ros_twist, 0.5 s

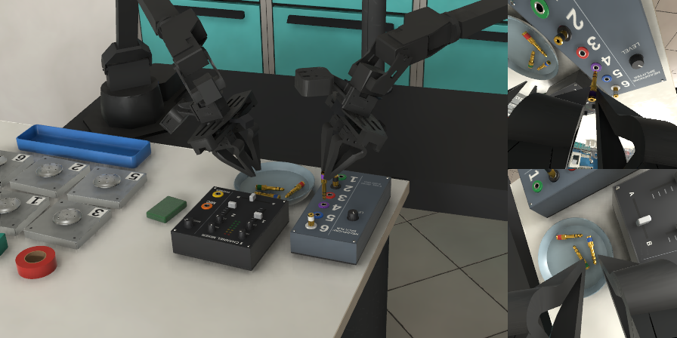R 416 -67 959, -4 42 -91, 98 -16 -12, 17. L 468 74 1001, 27 -41 -87, 83 55 0, 8. Camera 1536 362 1623, -82 -31 -49, -33 94 -5

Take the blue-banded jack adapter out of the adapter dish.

right_twist: {linear: {x: -0.003, y: 0.006, z: -0.022}, angular: {x: -0.04, y: 0.02, z: -0.03}}
right_gripper: {position: 0.017}
left_twist: {linear: {x: -0.001, y: 0.000, z: -0.002}, angular: {x: 0.00, y: 0.01, z: 0.00}}
left_gripper: {position: 0.000}
